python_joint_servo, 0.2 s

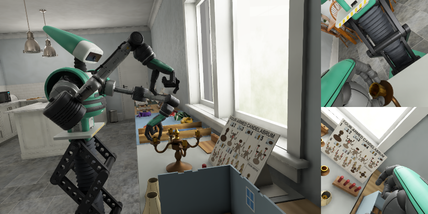R joints 47 70 -10 115 77 -95 20, 436 -335 463, -1 0 -100, 98 18 -1, 40, tips 15 9 117, 15 85 118, 6 43 74, -10 40 66, -22 39 59. L joints 74 5 -84 66 107 -101 -111, 376 -53 199, 0 -1 -100, 100 9 0, 26, tips 16 -27 124, 24 -68 125, 6 -68 124, -10 -42 56, -22 -42 51. Torso joints 360. Base. Camera 396 -1133 538, 2 99 -16, 100 -3 -8
right.servo_j([0.825, 1.217, -0.179, 2.009, 1.349, -1.662, 0.345])
right.gripper.move(0.040)
right.move_thumb(0.015, 0.009, 0.117)
right.move_index(0.015, 0.085, 0.118)
right.move_middle(0.006, 0.043, 0.074)
right.move_ring(-0.010, 0.040, 0.066)
right.move_little(-0.022, 0.039, 0.059)
left.servo_j([1.295, 0.083, -1.464, 1.160, 1.865, -1.770, -1.935])
left.gripper.move(0.026)
left.move_thumb(0.016, -0.027, 0.124)
left.move_index(0.024, -0.068, 0.125)
left.move_middle(0.006, -0.068, 0.124)
left.move_ring(-0.010, -0.042, 0.056)
left.move_little(-0.022, -0.042, 0.051)
torso.move(0.360)
base.move(0.000, 0.000, 0.000)

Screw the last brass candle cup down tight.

right.servo_j([0.823, 1.218, -0.178, 2.009, 1.350, -1.661, 0.345])
right.gripper.move(0.041)
right.move_index(0.015, 0.084, 0.118)
right.move_middle(0.006, 0.044, 0.073)
right.move_little(-0.021, 0.039, 0.059)
left.servo_j([1.295, 0.083, -1.464, 1.160, 1.864, -1.770, -1.933])
left.gripper.move(0.034)
left.move_thumb(0.015, -0.022, 0.124)
left.move_index(0.024, -0.072, 0.125)
left.move_middle(0.006, -0.071, 0.124)
left.move_ring(-0.010, -0.041, 0.059)
left.move_little(-0.022, -0.041, 0.052)
